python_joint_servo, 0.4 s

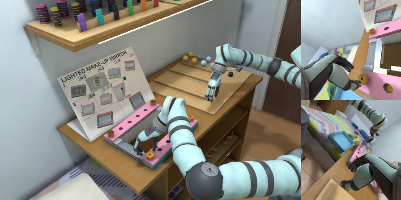R joints 89 54 -42 93 133 -96 -1, 570 -91 100, -1 0 -100, 5 100 0, 37, tips 13 15 105, 18 64 105, 4 64 105. L joints 101 78 -70 102 102 -118 135, 621 334 84, 0 0 -100, -65 -76 0, 37, tips 13 -15 105, 18 -64 105, 3 -64 105. Torso joints 96. Base. Camera 180 838 754, 53 -64 -56, -79 -61 -5
right.servo_j([1.562, 0.950, -0.735, 1.618, 2.314, -1.683, -0.015])
right.gripper.move(0.037)
right.move_thumb(0.013, 0.015, 0.105)
right.move_index(0.018, 0.064, 0.105)
right.move_middle(0.004, 0.064, 0.105)
left.servo_j([1.756, 1.366, -1.214, 1.789, 1.787, -2.053, 2.353])
left.gripper.move(0.037)
left.move_thumb(0.013, -0.015, 0.105)
left.move_index(0.018, -0.064, 0.105)
left.move_middle(0.003, -0.064, 0.105)
torso.move(0.096)
base.move(0.000, 0.000, 0.000)

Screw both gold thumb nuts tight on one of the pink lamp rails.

right.servo_j([1.784, 0.484, -0.816, 0.977, 2.494, -1.996, -0.464])
right.move_index(0.018, 0.065, 0.105)
right.move_middle(0.004, 0.065, 0.105)
left.servo_j([1.963, 1.226, -1.488, 1.635, 2.098, -2.308, 2.930])
left.gripper.move(0.036)
torso.move(0.097)
